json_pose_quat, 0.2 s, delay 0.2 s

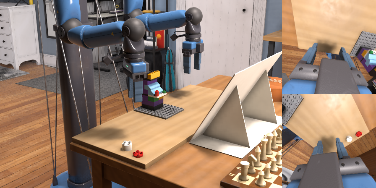R 418 -231 155, 0 1 -100, 86 -51 -1, 44. L 369 220 150, 0 0 -100, 0 -100 0, 73. Base. Camera 1198 -1174 561, -59 74 -31, 78 62 -1
{"right": {"position": [0.418, -0.231, 0.155], "rotation": [0.006, -0.870, -0.494, -0.001], "gripper": 0.044}, "left": {"position": [0.369, 0.220, 0.150], "rotation": [0.001, -1.000, -0.002, -0.002], "gripper": 0.073}, "base": [0.000, 0.000, 0.000]}

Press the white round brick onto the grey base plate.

{"right": {"position": [0.453, -0.300, 0.117], "rotation": [0.000, -0.684, -0.729, -0.002]}}
